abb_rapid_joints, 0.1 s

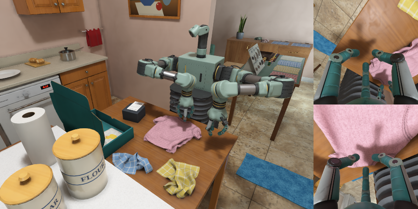R joints 102 0 -95 105 -111 99 44, 367 92 83, 0 0 -100, -87 -50 0, 35, tips 0 -26 147, 22 13 146, -22 13 146. L joints 111 58 -104 114 -113 108 2, 439 305 116, 0 0 -100, 95 -30 0, 36, tips 0 26 146, 22 -13 147, -22 -13 147. Torso joints 257. Base. Camera 1210 536 710, -68 -54 -50, -61 79 -1
T_ROB_R: MoveAbsJ [101.6,-0.3,-94.9,104.7,-110.9,99.1,43.7], vmax, fine, tool0;
T_ROB_R: g_MoveTo 35.3;
T_ROB_R: Set_thumb [0.0,-25.8,146.7];
T_ROB_R: Set_index [22.0,12.5,146.3];
T_ROB_R: Set_middle [-22.3,13.2,146.2];
T_ROB_L: MoveAbsJ [110.9,57.9,-104.1,113.6,-113.3,108.1,2.1], vmax, fine, tool0;
T_ROB_L: g_MoveTo 35.5;
T_ROB_L: Set_thumb [0.0,25.7,146.4];
T_ROB_L: Set_index [22.2,-13.0,146.5];
T_ROB_L: Set_middle [-22.4,-12.9,146.6];
Set_torso [257.5];
Set_base [0.0,0.0,0.0];

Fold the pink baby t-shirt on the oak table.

T_ROB_R: MoveAbsJ [101.9,6.3,-94.8,113.0,-111.1,99.1,45.4], vmax, fine, tool0;
T_ROB_R: g_MoveTo 35.9;
T_ROB_R: Set_thumb [0.0,-26.0,146.8];
T_ROB_R: Set_index [22.2,12.8,146.4];
T_ROB_R: Set_middle [-22.6,13.5,146.3];
T_ROB_L: MoveAbsJ [109.2,56.7,-102.4,119.6,-113.2,106.7,7.5], vmax, fine, tool0;
T_ROB_L: g_MoveTo 36.1;
T_ROB_L: Set_thumb [0.0,25.9,146.4];
T_ROB_L: Set_index [22.4,-13.2,146.6];
T_ROB_L: Set_middle [-22.8,-13.0,146.8];
Set_base [0.0,-0.1,0.0];
